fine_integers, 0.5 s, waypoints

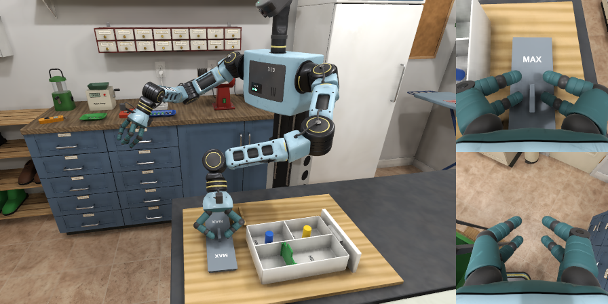R 641 -244 143, 64 -1 -77, -1 -100 0, 30, tips 19 -23 131, 19 23 131, -19 24 131, -19 -23 131. L 615 324 32, 35 53 -77, 84 -55 0, 26, tips 19 21 109, 19 -21 109, -19 -21 109, -19 21 109. Base. Camera 938 747 571, -57 -69 -45, -77 64 0
64102,-24353,14317,29494,-181,10599,2995,1858,-2310,13142,1857,2305,13085,-1857,2368,13095,-1857,-2321,13111,61525,32408,3235,-23631,-12732,-8555,2625,1856,2139,10910,1857,-2106,10898,-1857,-2132,10903,-1857,2110,10900,0,0,0

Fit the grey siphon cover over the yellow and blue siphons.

64159,-24341,14293,29493,-178,10593,2973,1858,-2316,13139,1857,2315,13079,-1857,2358,13101,-1857,-2311,13117,61536,32425,3115,-23629,-12728,-8543,1201,1856,1299,10913,1857,-1319,10901,-1857,-1351,10884,-1857,1324,10883,-2,4,1
